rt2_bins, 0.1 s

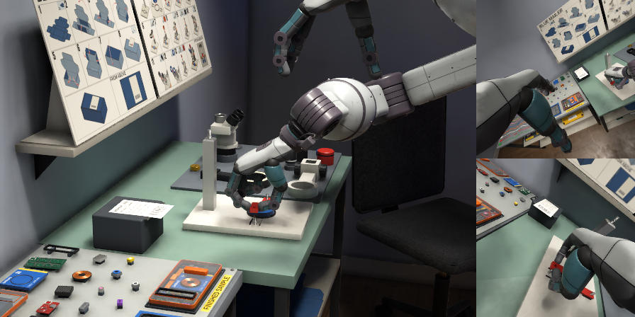R 747 141 49, 4 1 -100, 100 0 4, 5, tips 24 39 133, 27 73 136, 9 56 78. L 567 445 426, 0 0 -100, -100 0 0, 119, tips 22 14 152, 30 -130 154, 6 -130 154. Base. Camera 436 1715 662, 21 -93 -30, -98 -22 1

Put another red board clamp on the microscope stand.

0 127 127 127 127 127 126 255 128 128 128 128 128 128 128 128 128 128 128 128 128 128 128 0 128 128 128 128 128 128 128 128 128 128 128 128
